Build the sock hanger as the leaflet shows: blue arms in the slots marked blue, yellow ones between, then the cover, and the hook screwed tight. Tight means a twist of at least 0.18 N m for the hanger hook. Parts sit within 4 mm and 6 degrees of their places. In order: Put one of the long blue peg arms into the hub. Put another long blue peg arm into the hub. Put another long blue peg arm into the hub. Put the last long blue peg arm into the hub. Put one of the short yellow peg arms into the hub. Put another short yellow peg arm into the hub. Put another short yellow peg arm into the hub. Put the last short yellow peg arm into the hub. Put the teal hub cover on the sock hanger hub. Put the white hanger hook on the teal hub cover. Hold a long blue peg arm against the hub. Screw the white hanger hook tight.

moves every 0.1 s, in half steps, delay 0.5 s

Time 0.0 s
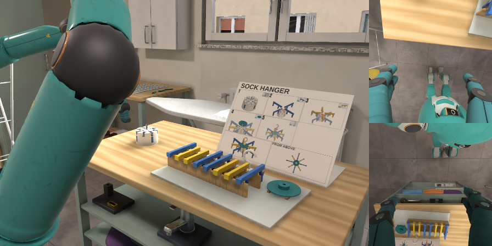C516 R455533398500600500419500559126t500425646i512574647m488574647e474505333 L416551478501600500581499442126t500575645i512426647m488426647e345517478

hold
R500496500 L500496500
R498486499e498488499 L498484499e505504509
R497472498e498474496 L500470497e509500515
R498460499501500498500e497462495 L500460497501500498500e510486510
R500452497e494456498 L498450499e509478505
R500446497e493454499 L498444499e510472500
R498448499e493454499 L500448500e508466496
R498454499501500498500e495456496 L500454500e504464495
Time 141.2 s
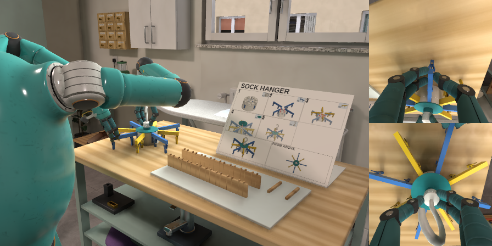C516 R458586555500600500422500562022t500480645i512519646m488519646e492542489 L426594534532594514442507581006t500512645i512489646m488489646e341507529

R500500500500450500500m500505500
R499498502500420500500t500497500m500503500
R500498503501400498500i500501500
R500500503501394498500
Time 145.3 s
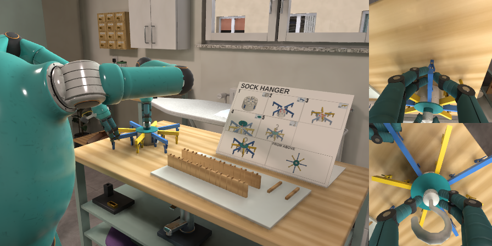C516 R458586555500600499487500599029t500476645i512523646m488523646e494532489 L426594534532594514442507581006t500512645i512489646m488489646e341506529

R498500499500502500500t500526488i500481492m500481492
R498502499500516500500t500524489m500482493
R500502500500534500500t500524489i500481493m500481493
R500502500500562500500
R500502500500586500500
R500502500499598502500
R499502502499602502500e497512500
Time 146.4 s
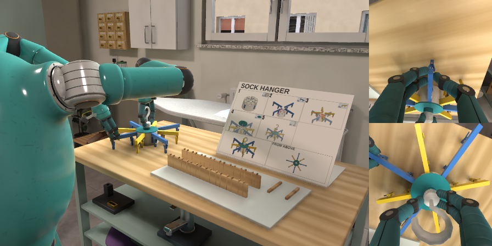C516 R458586555500600500540500592022t500480645i512519646m488519646e494533489 L426594534532594514442507581006t500512645i512489646m488489646e341506528

R499502502499600502500
R500502503499600502500
R502502501499600502500
R502502501499602502500 Lm500506498
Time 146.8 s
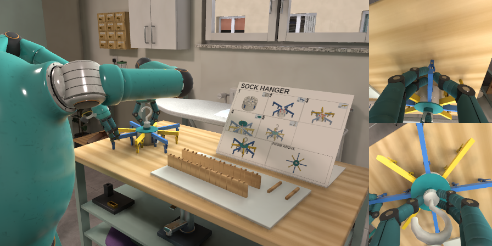C516 R458586555500600500592500539022t500480645i512519646m488519646e494534489 L426594534532594514442507581006t500512645i512489646m488489646e341506528

R502502501499602502500 Lt500494498
R502502501499602502500
R502502501500600500500 Lt500495498
R502502501500602500500 Li500503499
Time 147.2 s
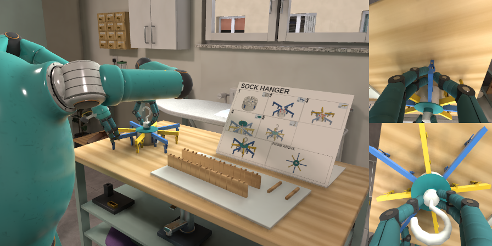C516 R458586555500600500594500465022t500480645i512519646m488519646e493535490 L426594534532594514442507581006t500512645i512489646m488489646e341506528

R502502501499600502500 Lm500505498
R503502500499600502500
R503502500499600502500
R503502500499596502500 Lt500496498
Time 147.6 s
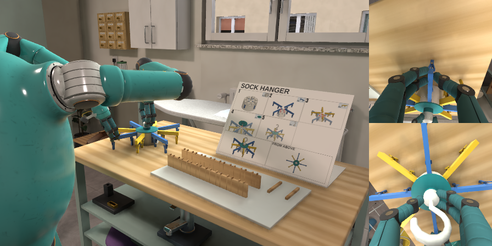C516 R458586556500600500543500410022t500480645i512519646m488519646e493537490 L426594534532594514442507581006t500512645i512489646m488489646e341506528

R500502500500576500500
R500502500500550500500
R500502500500526500500 Lt500494498
Lt500493498i500503499m500506498
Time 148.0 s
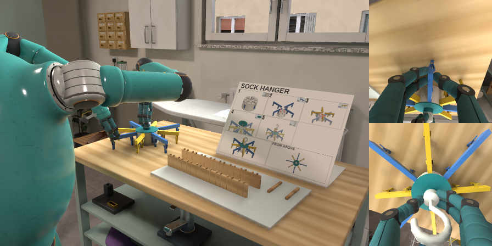C516 R458586556500600500470500405022t500480645i512519646m488519646e493538490 L426594534532594514442507581006t500512645i512489647m488489646e341506528

hold
hold
R500502500500506500500 Lt500494498m500505498
R500502500500514500500 Lt500495498
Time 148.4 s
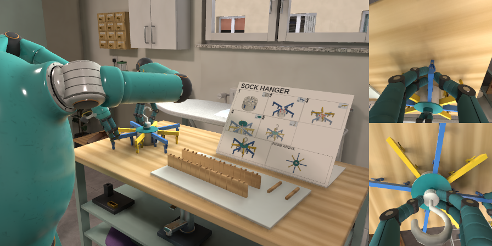C516 R458586555500600500429500430022t500480645i512519646m488519646e493539489 L426594534532594514442507581007t500513645i512489646m488489646e341506528

R500502500500526500500 Li500502499m500504498
R502502501500534500500
R500502500500530500500 Lt500495498
R500502500500520500500 Li500501500
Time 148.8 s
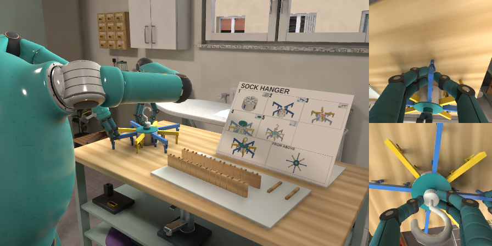C516 R458586555500600500427500431022t500480645i512519646m488519646e493539489 L426594534532594514442507581006t500513646i512489646m488490646e341506528

R499502502500512500500
Lt500494498i500502500
Li500502499
hold
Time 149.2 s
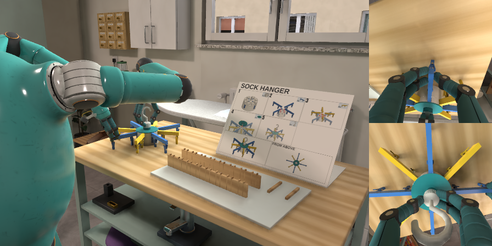C516 R458586555500600500416500446022t500480645i512519646m488519646e493539489 L426594534532594514442507581007t500513646i512490646m488490646e341506528

hold
R500502503500498500500
R500502503500496500500
R499502502502496501500
R499502502502496501500t500518493i500486495m500485495 Lt500496498m500503499
Rt500506498i500495499m500495499 Lt500499500i500501500m500501500
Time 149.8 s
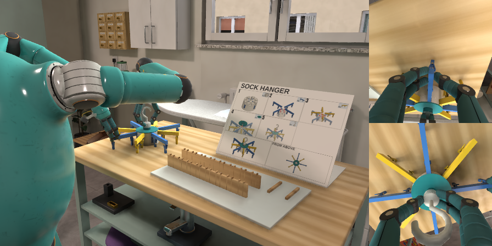C516 R458586555500600500413500451022t500480645i512518646m488520646e493539490 L426594534532594514442507581007t500513646i512490646m488490646e341506528

Rt500499500i500501500m500501500 Lt500501500i500499500m500499500
R499502502500500500500t500498500i500502500m500502500 Lt500502500i500498500m500498500
Rt500497500i500503500m500503500 Lt500503500i500496500m500496500
Rt500496500i500504500m500504500 Lt500504500i500495500m500495500
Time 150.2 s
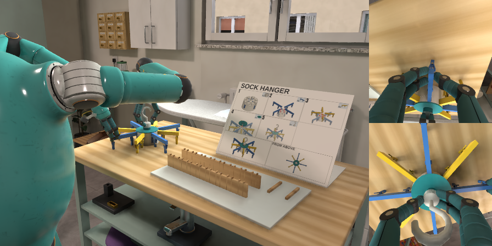C516 R458586555500600500414500449022t500480645i512518646m488519646e493539489 L426594534532594514442507581007t500513646i512490646m488490646e341506528

Rt500490500i500510500m500509500 Lt500506500i500493500m500493500
Rt500492500 Li500494500
hold
Lm500498500
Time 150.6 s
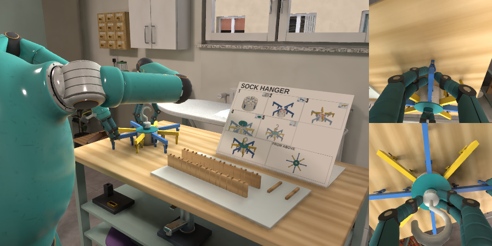C516 R458586555500600500415500447026t500477645i512521646m488521646e493539489 L426594534532594514442507581010t500515646i512488646m488488646e341506528

Rt500496500i500505500m500505500
R500492500t500492500i500508500m500509500 L497494498
R500480500 L493484495
R500458500m500505500 L487464491
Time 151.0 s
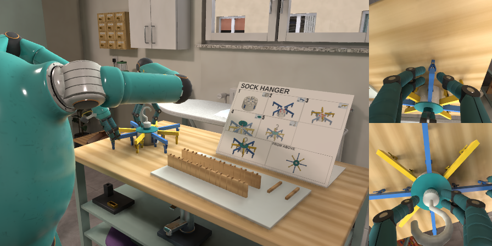C516 R458586555500600500415500448043t500469645i512530646m488529646e493539489 L426594534532594514443507582023t500521646i512481646m488482646e341506528

R500438500 L480446486
R500424500e500446507 L474434484
R500420500e501428506 L474432482
R501422498e500432503 L475436483
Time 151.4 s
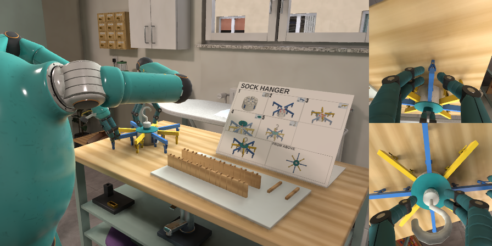C516 R458585555500600500415500447055t500463645i512536646m488536646e493539489 L426593533532594514442507581025t500522646i512480647m488480646e340506528

R499432492e501442498 L479442485
R496452475e510454485 L485458490
R491470454e521460471 L492474494
R487484432e531472459
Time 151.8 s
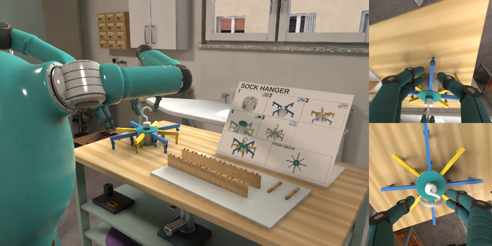C516 R458571555500600500415500447061t500460645i512538646m488539646e493532491 L421581530532594515442507582025t500522646i512480647m488480646e335498528

R484488418
R485494416 L500500500
R487492425
R489494446 L500500500
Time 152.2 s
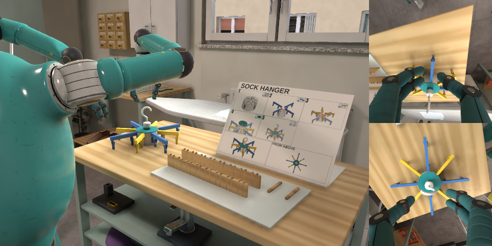C516 R458558551500600500415500448061t500460645i512538646m488539646e494518489 L417570527532594515443507582025t500522646i512480647m488480646e329490526

R493498468
R498500486
hold
hold
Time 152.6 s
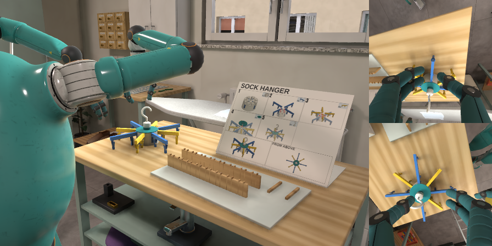C516 R455556534500600501415501448061t500460645i512538646m488539646e501514479 L417569527532594514443507582025t500522646i512480647m488480646e328490526

hold
hold
hold
hold
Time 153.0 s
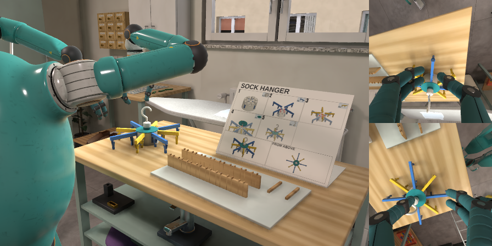C516 R453555528500600501415500448061t500460645i512538646m488539646e504513475 L417569527532594514443507582025t500522646i512480647m488480646e328490526

hold
hold
hold
hold
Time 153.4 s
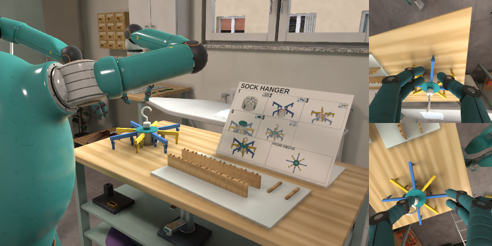C516 R453555528500600500415500448061t500460645i512538646m488539646e504513475 L417569527532594514443507582025t500522646i512480647m488480646e328490526

hold
hold
hold
hold
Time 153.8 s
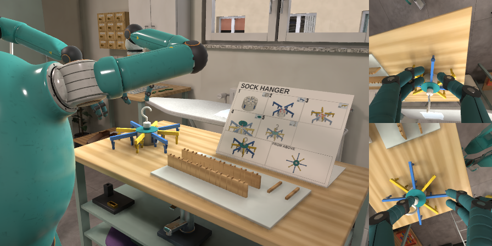C516 R453555528500600500415500448061t500460645i512538646m488539646e504513475 L417569527532594514443507582025t500522646i512480647m488480646e328490526

done
